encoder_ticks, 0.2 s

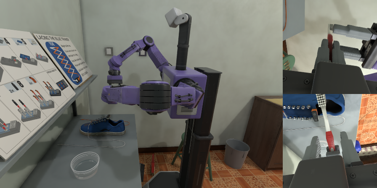R joints 149 22 39 108 -6 -59 142, 451 -45 255, -1 35 -94, -100 -4 0, 40. L joints 113 51 61 117 -2 -30 17, 448 -5 256, 3 -93 -37, 1 -37 93, 9. Torso joints 738. Base. Camera 321 885 567, -4 -95 -31, -100 4 2
3740,2298,2492,3281,1979,1381,3665,40,3337,2634,2742,3384,2022,1702,2243,9,738,0,0,2048

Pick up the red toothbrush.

3769,2313,2493,3272,2006,1333,3674,40,3390,2704,2693,3406,2004,1642,2273,0,738,0,0,2048
